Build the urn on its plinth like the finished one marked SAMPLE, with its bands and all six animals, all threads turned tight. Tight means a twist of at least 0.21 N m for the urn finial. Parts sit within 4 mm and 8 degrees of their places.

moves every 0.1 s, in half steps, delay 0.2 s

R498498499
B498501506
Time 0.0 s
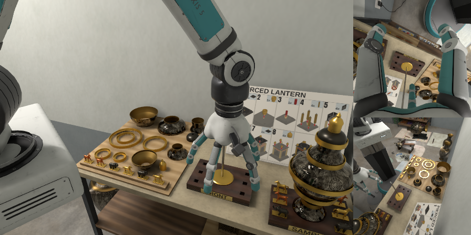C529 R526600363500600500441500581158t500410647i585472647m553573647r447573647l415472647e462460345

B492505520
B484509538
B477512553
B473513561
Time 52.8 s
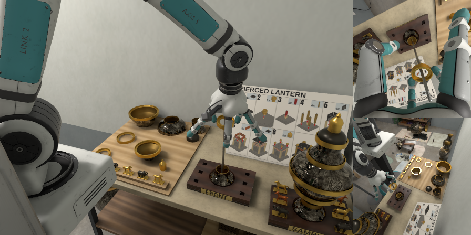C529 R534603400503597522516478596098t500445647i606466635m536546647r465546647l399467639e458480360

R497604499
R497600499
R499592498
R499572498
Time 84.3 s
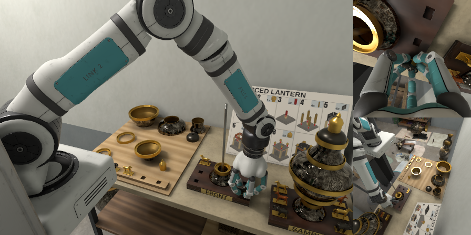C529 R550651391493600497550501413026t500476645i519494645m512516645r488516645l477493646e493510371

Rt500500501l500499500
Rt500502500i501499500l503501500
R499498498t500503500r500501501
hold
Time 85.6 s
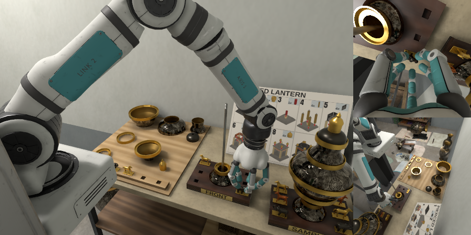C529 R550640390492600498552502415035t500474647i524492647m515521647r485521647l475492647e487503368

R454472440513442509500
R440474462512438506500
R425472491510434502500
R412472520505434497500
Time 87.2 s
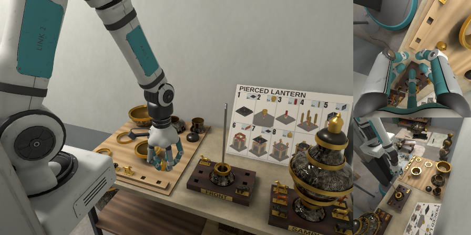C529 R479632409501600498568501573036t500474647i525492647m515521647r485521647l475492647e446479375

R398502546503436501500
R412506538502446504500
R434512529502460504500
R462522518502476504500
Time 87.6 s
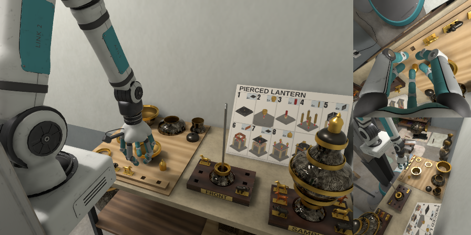C529 R457633419502600499526500597036t500474647i525492647m515521647r485521647l475492647e437479380

R486532507
R498528501501498502500
hold
hold
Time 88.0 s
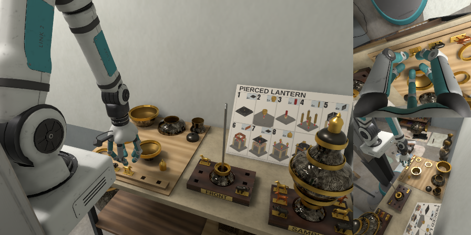C529 R449638423501600500511500599036t500474647i525492647m515521647r485521647l475492647e437482387

hold
hold
hold
hold
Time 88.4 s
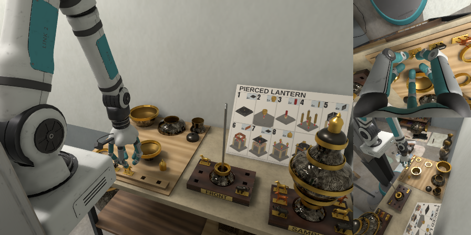C529 R450639423500600500511500599036t500474647i525492647m515521647r485521647l475492647e437482387

R505500496
hold
hold
hold
R500524500500504500500
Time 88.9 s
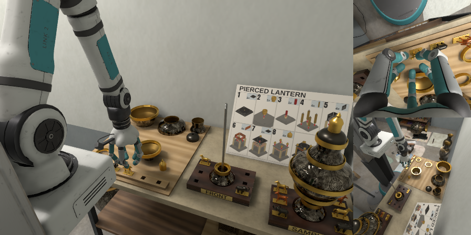C529 R450639422500600500511500599036t500474647i525492647m515521647r485521647l475492647e437482387

R500548500500506500500
R500550500
R500536500
R500518496
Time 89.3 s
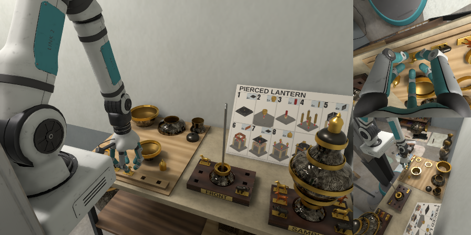C529 R450647423500600499514501599036t500474647i525492647m515521647r485521647l475492647e440487395

R500504496
hold
Rt500503500i498500500m499498500r501498500l502500500
Rt500506500i495501500m497495500r504495500l506502500
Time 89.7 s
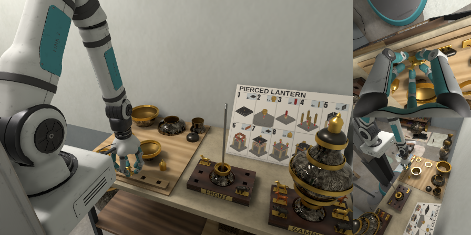C529 R450649423500600500514500599036t500474647i525492647m515521647r485521647l475492647e441489397

Rt500509500i492503500m495492500r505492500l509503500
Rt500506500m496495500r504495500l506502500
Rt500506499m496495499r504495499l506502499
Rt500502499i497501499m498498499r502498499l503501499
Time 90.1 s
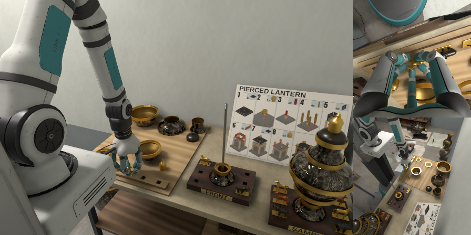C529 R450649423500600500514500599022t500482647i519494647m511515647r489516647l482494647e441489397

Rt500504498i496501497m497495497r503495497l505502497
hold
Ri496502498m497495497r502497498l504501498
Ri497502499m498496498
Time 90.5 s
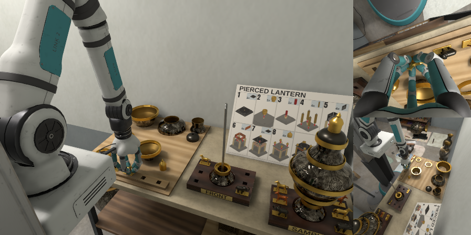C529 R450650423500600500514500599013t500486645i516494645m509513646r492511645l486496645e441489397

Rr501499500
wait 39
R501496497
R501486497
R501474497
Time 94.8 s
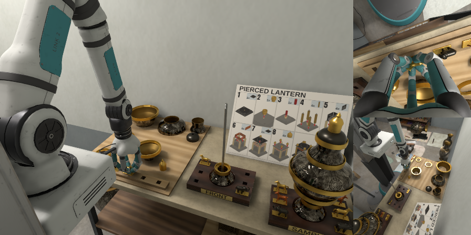C529 R450649423500600500514500599011t500487645i515494645m508512646r493510645l487496645e441489397

R501462497
R501460497
R501472497
hold
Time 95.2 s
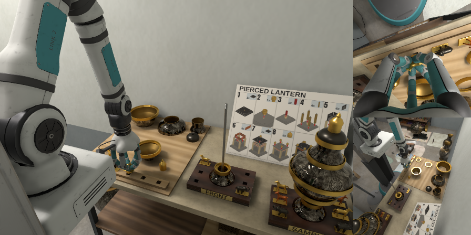C529 R450644423500600500514500599010t500487645i514494645m507512645r493510645l487496645e438484391

hold
hold
hold
R507482497
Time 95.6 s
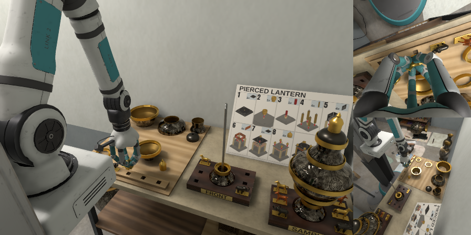C529 R450642423500600500514500599010t500487645i514494645m507512645r493510645l487496645e438483390

R518468491
R546470480503500501500
R574482469
R599490462
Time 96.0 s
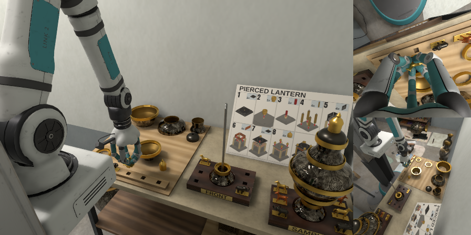C529 R452638422500600500514500599010t500487645i514494645m507512645r493510645l487496645e439481384

R612494456
R619492452502500499500
R619488452
R618486450
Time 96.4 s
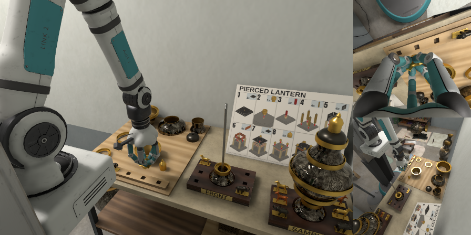C529 R473636414499600501514499599010t500487645i514494645m507512645r493510645l487496645e449481378

R618486450
R617488449502500499500
R617490449504500498500
R619494452504500498500
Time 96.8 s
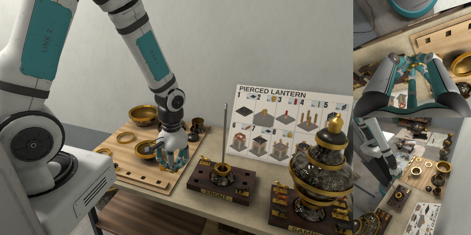C529 R499633404499600502514498599010t500487645i514494645m507512645r493510645l488496645e459483372

R621494456504500498500
R620494463
R620490474502502499500
R619484499499502498500
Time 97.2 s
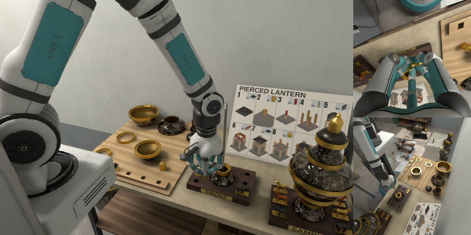C529 R524632394499600506514494599010t500487645i514494645m507512645r493510645l488496645e471488367

R611480520495500498500
R588484540493500499500
R563494550495500498500
R536512538496500497500
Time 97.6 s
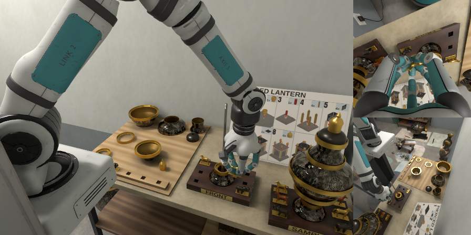C529 R549629395499600504514496599010t500487645i514494645m507512645r493510645l488496645e481496369

R514530520496500497500
R501550506
R498562501
R497560499
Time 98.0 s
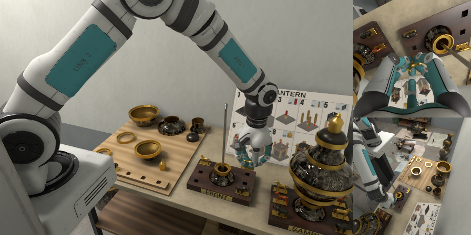C529 R556633402500600501514499599010t500487645i514494645m507512645r493510645l488496645e486503373

R497544499
R497522499
hold
hold
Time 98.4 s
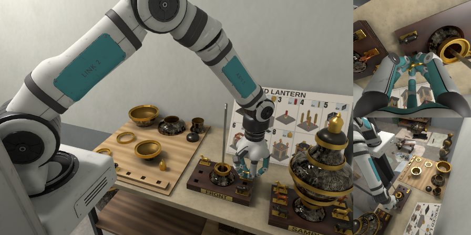C529 R556645402500600501514499599010t500487645i514494645m507512645r493510645l488496645e490509375

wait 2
R497498499
R496496500
hold
R496496500
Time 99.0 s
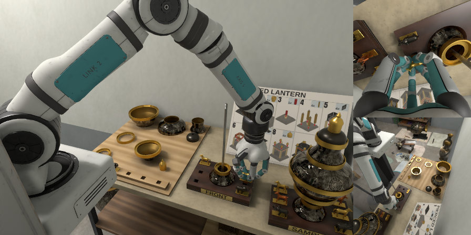C529 R556645402500600501514499599010t500487645i514494645m507512645r493510645l488496645e490509375

hold
R497498499
hold
R496504497
R496508497
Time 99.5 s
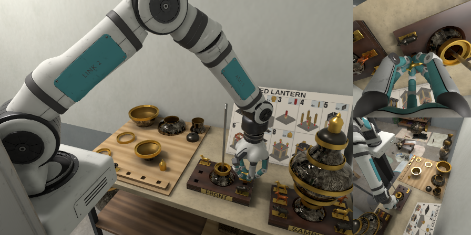C529 R556645402500600501514499599010t500487645i514494645m507512645r493510645l488496645e490508375

R496510497
R497508499
R497504499
hold
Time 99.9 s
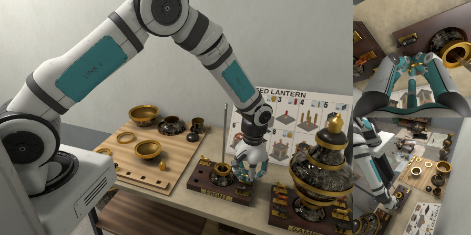C529 R555647402500600501514499599010t500487645i514494645m507512645r493510645l488496645e491510375

hold
R497504499
R498508501
Rt500498501i501501500m501500500r499502501l498500501
R499500498t500493502i505500501m504504501r496506502l493498502
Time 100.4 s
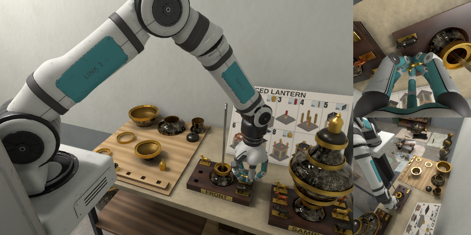C529 R555648402500600501514499599010t500487645i514494645m507512645r493510645l488496645e491511376

Rt500490502i508499502m507507502r494509502l490497502
Ri508499501m507507501r494508501
Rt500495500i507499501
hold
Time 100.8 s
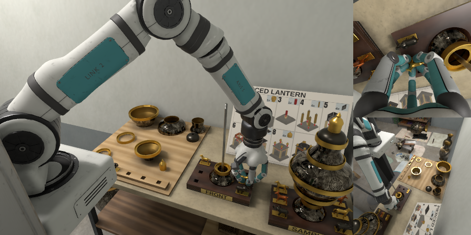C529 R555649402500600501514499599024t500479647i519493646m511516646r489516646l481494646e491511376

Ri501500500m500501500
hold
hold
R497474499
R497450499t500498500i501499500m501501500r499501500l498499500
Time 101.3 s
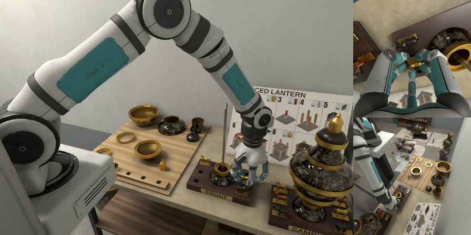C529 R555649402500600501514499599032t500476647i523493647m514520646r486519646l478493647e491511376

R496440495t500497500i502499500m502502500r498503500l497499500
R491446491l497499500
R480460472503500501500r499502500
R462478452504498503500i501500500
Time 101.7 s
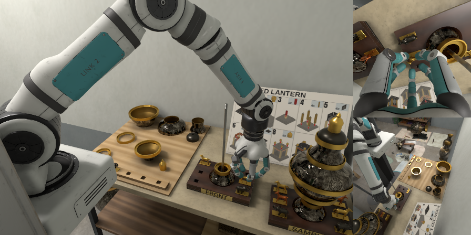C529 R555640401501600501514499599035t500474647i524492647m515521646r485521646l476492647e487504374

R433494443505498502500
R408502451505498502500
R389502475
R380498504
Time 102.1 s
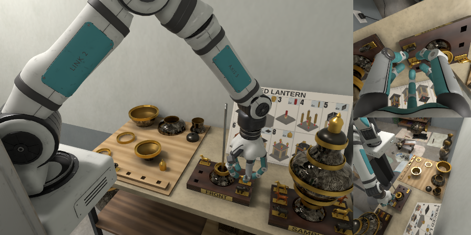C529 R545636392499600504513496599038t500473647i525492647m516522646r484522646l475492647e480495367

R377494525498498501500
R378492538
R380490546
R382490549498500501500
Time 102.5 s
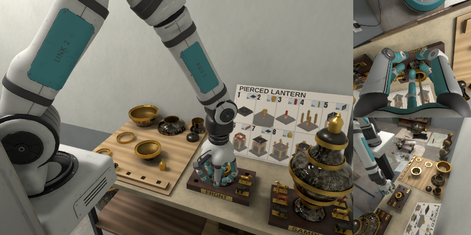C529 R520636394499600504512496599038t500473647i525492647m516522646r484522646l474492647e468487369

R385492552
R385494552498500501500
R384498550498498501500
R384502549497498499500
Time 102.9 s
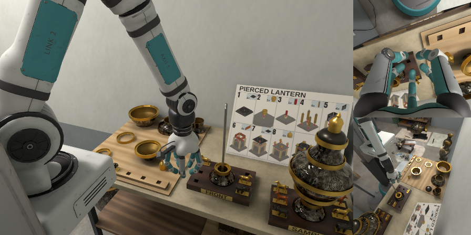C529 R495634405500600503512497599038t500473647i525492647m516522646r484522646l474492647e455482374

R382504545
R382502545
R382498545501498502500
R385494548
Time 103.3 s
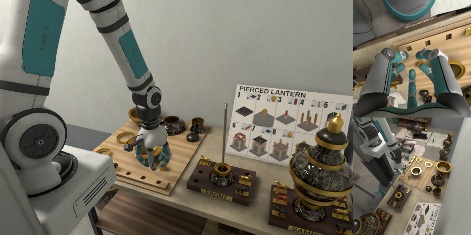C529 R469635415501600501511499599038t500473647i525492647m516522646r484522646l474492647e443480380

R390494548
R396496547
R418506537499500503500
R444516527
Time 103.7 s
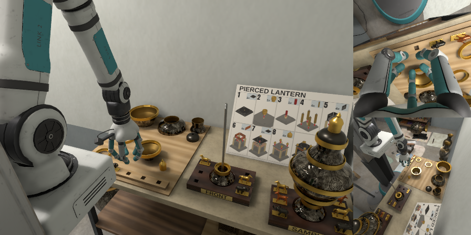C529 R445634425501600501510499599038t500473647i525492647m516522646r484522646l474492647e432479383

R472526516
R491530504
R502520499
hold
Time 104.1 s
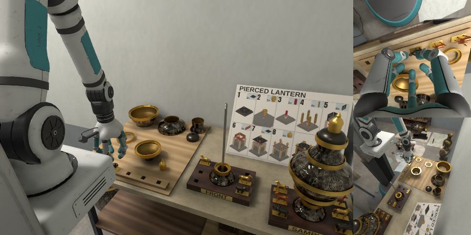C529 R435638430500600500510500599038t500473647i525492647m516522646r484522646l474492647e429483391

R502498499
hold
hold
hold
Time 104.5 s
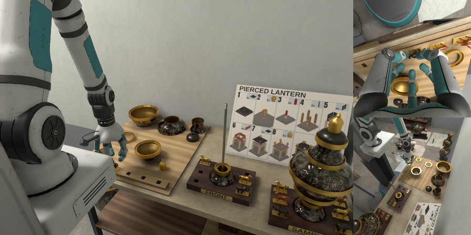C529 R435640430500600500510500599038t500473647i525492647m516522646r484522646l474492647e429483392

R503500496
hold
hold
R502498499
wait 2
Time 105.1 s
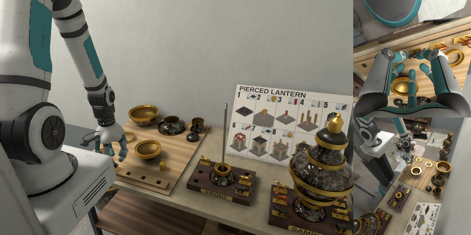C529 R435640430500600500510500599038t500473647i525492647m516522646r484522646l474492647e430483392

R502524495500504500500
R501548493500506500500
R500550496500506500500
R501534497
